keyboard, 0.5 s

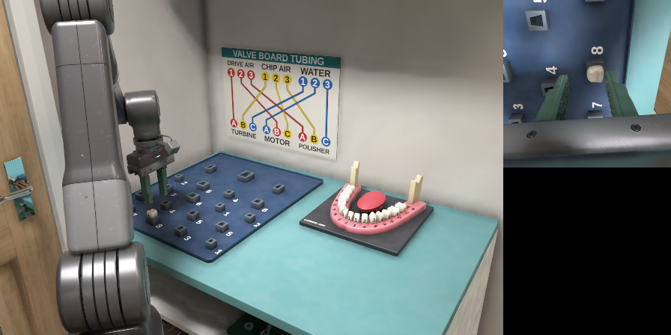R -256 512 1037, 1 100 0, -57 0 -82, 40. Base. Camera 595, -1 40 92, 100 4 0

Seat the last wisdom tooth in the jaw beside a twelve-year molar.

> a13 f11 s2 e3
